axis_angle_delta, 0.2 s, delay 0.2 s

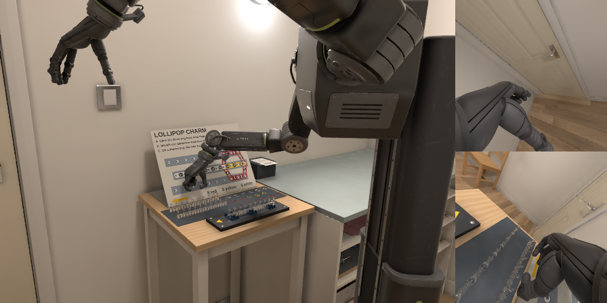R 437 -388 60, 0 0 -100, 77 63 0, 21, tips 14 16 90, 14 63 91, 5 37 62, -8 34 55, -18 33 50. L 568 70 461, 0 0 -100, -100 0 0, 81, tips 13 10 103, 18 -89 104, 3 -89 105, -11 -90 102, -24 -88 86. Base. Camera 238 682 466, 7 -97 -23, -100 -8 1

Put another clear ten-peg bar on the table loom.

right position: 0.0 0.0 -3.3; thumb: 0.0 0.0 0.0; index: 0.0 0.0 0.0; middle: 0.0 0.0 0.0; ring: 0.0 0.0 -0.1; little: 0.0 0.0 0.0
left position: 0.0 0.0 0.0; rotation: -0.56 -0.79 0.25 0.1
base: 0.0 0.0 0.0
